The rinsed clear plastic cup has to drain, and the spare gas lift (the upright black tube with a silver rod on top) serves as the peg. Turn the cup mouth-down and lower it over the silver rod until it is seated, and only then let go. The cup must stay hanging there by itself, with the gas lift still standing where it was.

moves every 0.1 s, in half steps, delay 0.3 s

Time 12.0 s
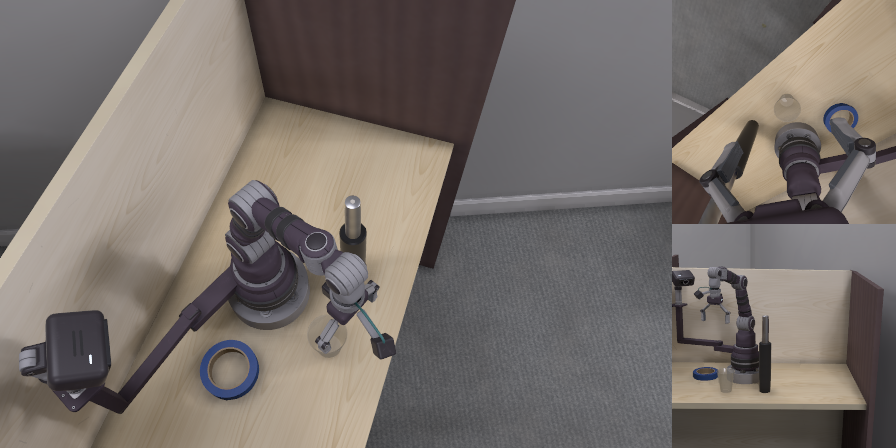C563 R494706312500600500432500426092e462673344

hold
R500508498502502502500
R498522494506504504500
R499546486512508509500
R495572480517514513500
R491596475523522517500
R487610477529530520500
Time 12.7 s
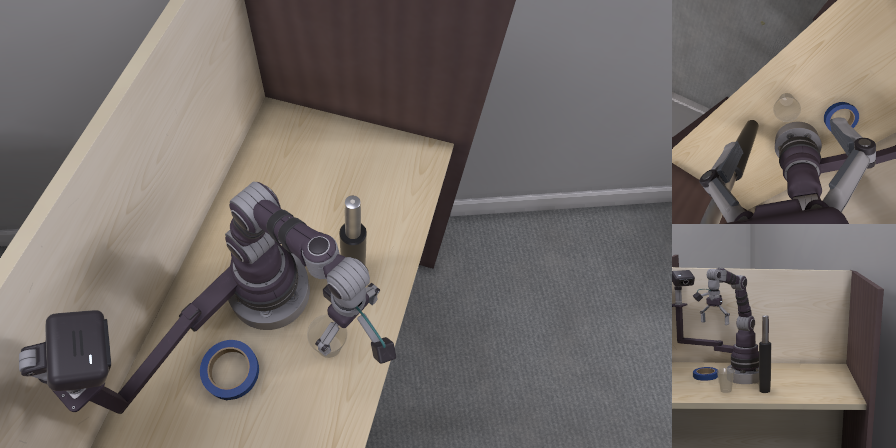C563 R494710311498600503431501428092e463674343

R483614481533536520500
R479612487537542516500
R474606493541546514500
R474596499545550513500
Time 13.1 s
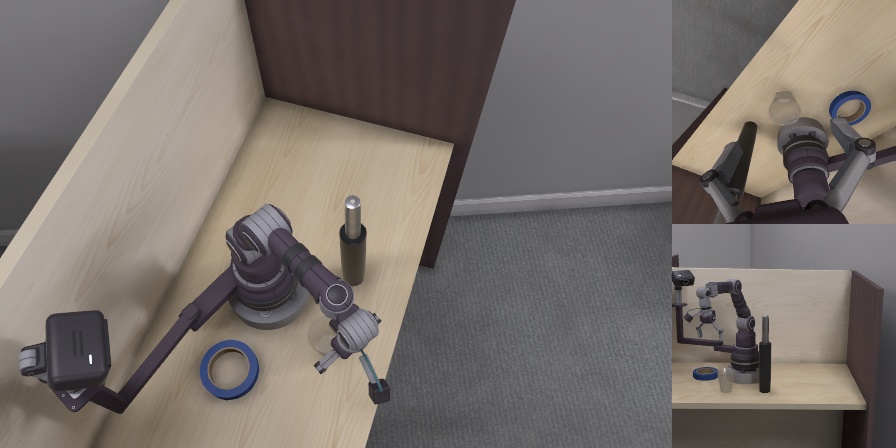C563 R492728306488597521419503441092e468679333

R474584504547552511500
R473574508550552509500
R473562510552552507500
R475552513554552507500
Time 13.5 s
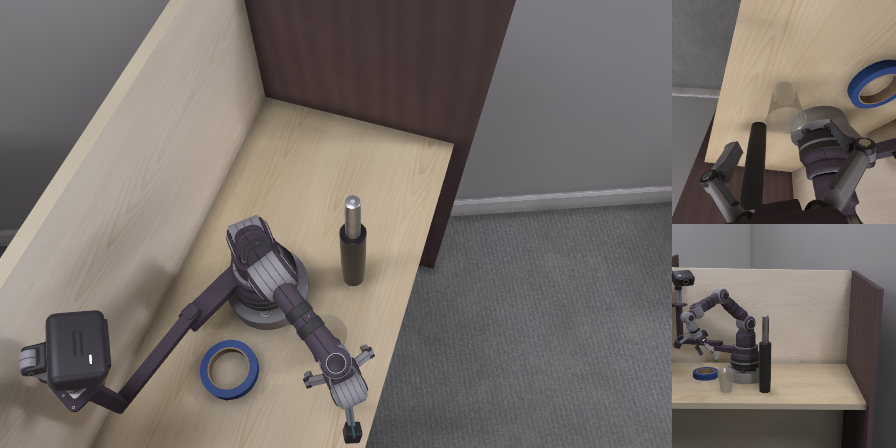C563 R487746306491586550405508469092e467689319

R477542515554552505500
R479534515554548505500
R483526515552542505500
R487518513546534505500
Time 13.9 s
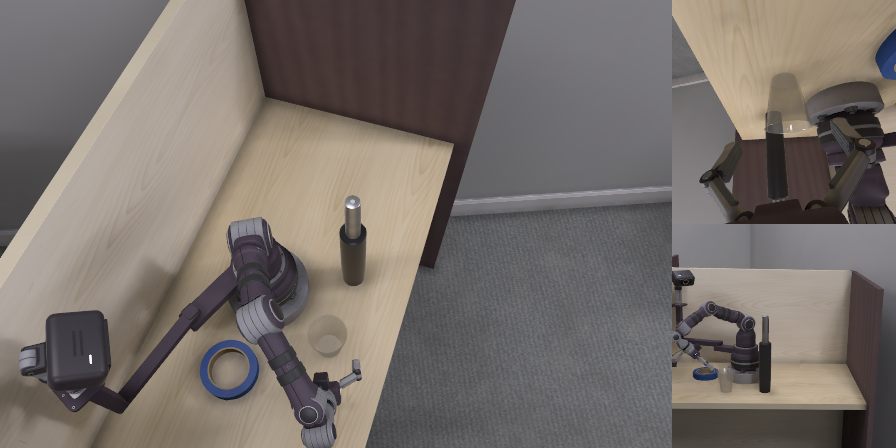C563 R483756308509565575400509504092e460703310

R491512510534524502500
R494506506520516501500
R496502502510508501500
hold
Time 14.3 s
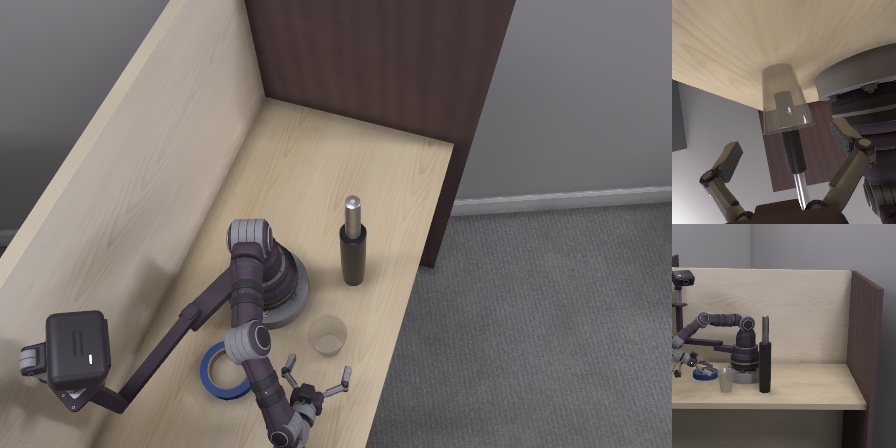C563 R480760310527542587404501529092e454715306

R500500500
hold
hold
R503508512
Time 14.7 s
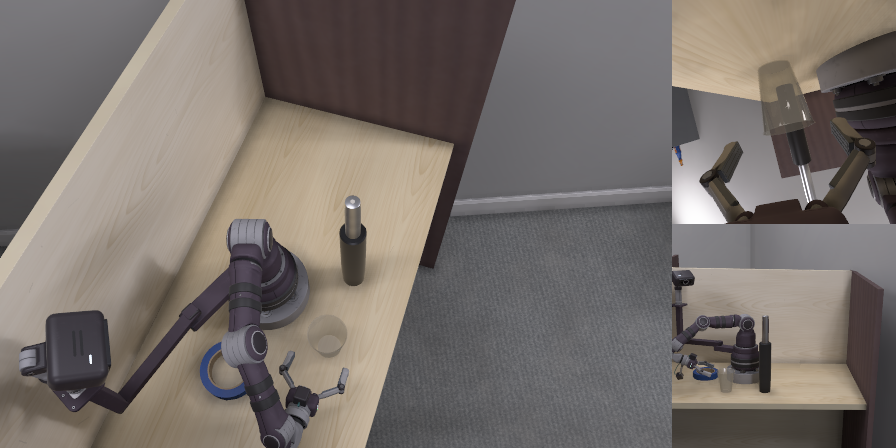C563 R480761311530538588405500532092e453716306

R507518524
R512528539
R515536549
R517538553
R515534549
R512524537
